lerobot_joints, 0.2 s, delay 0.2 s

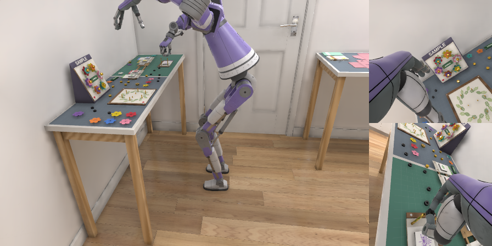R joints 105 91 -99 113 116 -41 -56, 396 -315 872, 3 5 -100, 51 86 6, 4, tips 18 33 106, 18 59 108, 7 45 64, -10 42 57. L joints 45 106 16 123 101 -78 37, 399 325 1180, 0 0 -100, -100 0 0, 96, tips 15 12 123, 21 -106 124, 4 -106 125, -13 -107 122. Torso joints 412. Base. Camera -70 1551 1346, 17 -86 -48, -99 -16 -5
{"right_j1.pos": 104.7, "right_j2.pos": 90.8, "right_j3.pos": -98.9, "right_j4.pos": 113.3, "right_j5.pos": 116.0, "right_j6.pos": -40.5, "right_j7.pos": -56.2, "right_grip.pos": 4, "right_thumb_x.pos": 17.6, "right_thumb_y.pos": 33.2, "right_thumb_z.pos": 106.3, "right_index_x.pos": 18.2, "right_index_y.pos": 58.7, "right_index_z.pos": 108.0, "right_middle_x.pos": 6.6, "right_middle_y.pos": 44.7, "right_middle_z.pos": 64.3, "right_ring_x.pos": -9.7, "right_ring_y.pos": 41.9, "right_ring_z.pos": 57.4, "left_j1.pos": 44.6, "left_j2.pos": 106.2, "left_j3.pos": 16.5, "left_j4.pos": 123.5, "left_j5.pos": 100.5, "left_j6.pos": -78.1, "left_j7.pos": 37.5, "left_grip.pos": 100, "left_thumb_x.pos": 15.0, "left_thumb_y.pos": 12.0, "left_thumb_z.pos": 123.1, "left_index_x.pos": 21.1, "left_index_y.pos": -105.7, "left_index_z.pos": 124.2, "left_middle_x.pos": 4.0, "left_middle_y.pos": -106.2, "left_middle_z.pos": 125.3, "left_ring_x.pos": -12.5, "left_ring_y.pos": -106.9, "left_ring_z.pos": 121.5, "t1.pos": 411.6, "forward.pos": 0.0, "left.pos": 0.0, "turn_left.pos": 0.0}

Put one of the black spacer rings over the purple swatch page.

{"right_j1.pos": 104.3, "right_j2.pos": 90.8, "right_j3.pos": -99.2, "right_j4.pos": 113.6, "right_j5.pos": 115.2, "right_j6.pos": -40.3, "right_j7.pos": -55.5, "right_grip.pos": 0, "right_thumb_x.pos": 17.7, "right_thumb_y.pos": 36.0, "right_thumb_z.pos": 105.3, "right_index_x.pos": 18.6, "right_index_y.pos": 54.6, "right_index_z.pos": 106.1, "right_middle_x.pos": 6.6, "right_middle_y.pos": 44.8, "right_middle_z.pos": 64.4, "right_ring_x.pos": -9.7, "right_ring_y.pos": 41.1, "right_ring_z.pos": 58.0, "left_j1.pos": 44.5, "left_j2.pos": 106.3, "left_j3.pos": 16.5, "left_j4.pos": 123.5, "left_j5.pos": 100.5, "left_j6.pos": -78.1, "left_j7.pos": 37.5, "left_grip.pos": 100, "left_thumb_x.pos": 15.0, "left_thumb_y.pos": 12.0, "left_thumb_z.pos": 123.1, "left_index_x.pos": 21.1, "left_index_y.pos": -105.7, "left_index_z.pos": 124.2, "left_middle_x.pos": 4.0, "left_middle_y.pos": -106.2, "left_middle_z.pos": 125.3, "left_ring_x.pos": -12.6, "left_ring_y.pos": -106.9, "left_ring_z.pos": 121.5, "t1.pos": 411.6, "forward.pos": 0.1, "left.pos": 0.0, "turn_left.pos": 0.0}
